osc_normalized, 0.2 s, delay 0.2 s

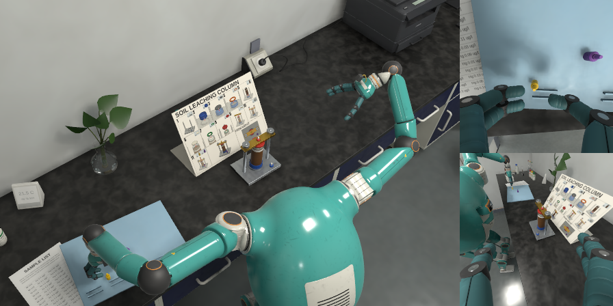R 417 -379 1146, 9 83 -55, 100 -8 4, 126, tips 0 -75 146, 12 74 147, -12 74 147. L 221 642 882, -1 0 -100, 12 -99 0, 32, tips 0 25 129, 12 -24 131, -12 -24 131. Base. Camera -676 599 2467, 59 -28 -76, -40 -92 2

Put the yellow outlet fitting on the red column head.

[0.000, 0.000, 0.000, 0.000, 0.000, 0.000, -1.00, 0.000, 0.000, 0.000, 0.000, 0.000, 0.000, 0.000, 0.000, 0.000, 0.001, 0.005, -0.051, -0.002, 0.026, 0.000, 0.53, 0.000, -0.028, -0.002, 0.000, 0.016, -0.003, 0.000, 0.012, -0.003, 0.000, 0.000, 0.000]
